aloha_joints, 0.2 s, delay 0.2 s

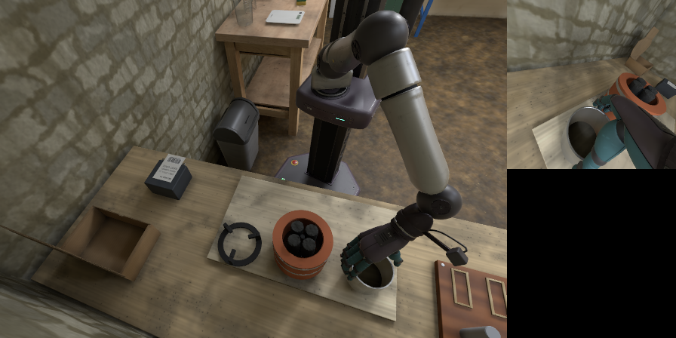R joints -34 53 19 78 113 -58 -45, 568 357 914, 17 17 -97, 71 -70 0, 96, tips 15 -17 120, 21 110 122, 4 110 123, -12 112 119, -28 108 99. Torso joints 698. Camera 832 246 1600, -44 -39 -81, -55 83 -10
[-0.587, 0.918, 0.335, 1.365, 1.974, -1.019, -0.783, 1.00, 0.015, -0.017, 0.120, 0.021, 0.110, 0.122, 0.004, 0.110, 0.123, -0.012, 0.112, 0.119, -0.028, 0.108, 0.099, 0.698]

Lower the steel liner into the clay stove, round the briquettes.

[-0.587, 0.918, 0.335, 1.365, 1.974, -1.020, -0.784, 0.90, 0.015, -0.008, 0.123, 0.021, 0.091, 0.127, 0.004, 0.090, 0.125, -0.013, 0.093, 0.124, -0.028, 0.108, 0.099, 0.698]
